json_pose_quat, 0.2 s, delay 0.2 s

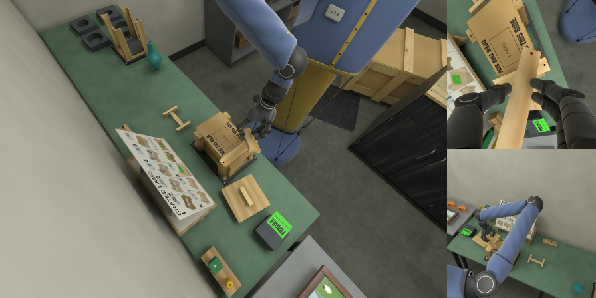R 665 -142 307, 19 -9 -98, -59 78 -19, 36, tips 0 -30 177, 15 26 177, -15 31 178. Base. Camera 1121 -84 1059, -40 -15 -90, -47 88 6
{"arm": {"position": [0.665, -0.142, 0.307], "rotation": [0.075, -0.322, 0.941, -0.074], "gripper": 0.036, "thumb": [0.000, -0.030, 0.177], "index": [0.015, 0.026, 0.177], "middle": [-0.015, 0.031, 0.178]}, "base": [0.000, 0.000, 0.000]}

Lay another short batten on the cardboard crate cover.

{"arm": {"position": [0.658, -0.180, 0.309], "rotation": [-0.038, -0.498, 0.849, -0.169], "gripper": 0.021, "thumb": [0.000, -0.025, 0.176], "index": [0.015, 0.025, 0.178], "middle": [-0.015, 0.025, 0.177]}}
